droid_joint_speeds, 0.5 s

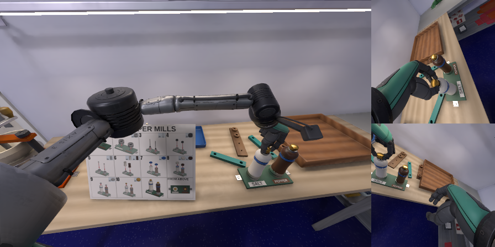R joints 104 116 -77 127 92 -74 13, 342 -444 271, 0 0 -100, 100 -1 0, 28, tips 15 25 125, 24 68 125, 7 68 125, -10 40 66, -22 39 60. L joints 94 7 -87 87 71 -61 33, 460 -182 180, -1 0 -100, -61 79 1, 16, tips 16 -32 124, 24 -63 125, 6 -63 125, -10 -41 56, -22 -41 51. Torso joints 289. Base. Camera 122 20 508, 77 19 -60, 22 -98 -2

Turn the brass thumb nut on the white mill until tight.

[0.00, 0.00, -0.01, 0.00, 0.00, 0.01, 0.00, 0.72, 0.000, 0.000, 0.000, 0.000, 0.000, 0.000, 0.000, 0.000, 0.000, 0.000, 0.000, 0.000, 0.000, 0.000, 0.000, -0.18, -0.30, 0.29, -0.89, 1.11, -0.42, -2.58, 0.99, 0.000, 0.000, 0.000, 0.000, 0.000, 0.000, 0.000, 0.000, 0.000, -0.002, -0.003, -0.001, 0.000, 0.000, 0.000, 0.003, 0.000, 0.000, 0.000]
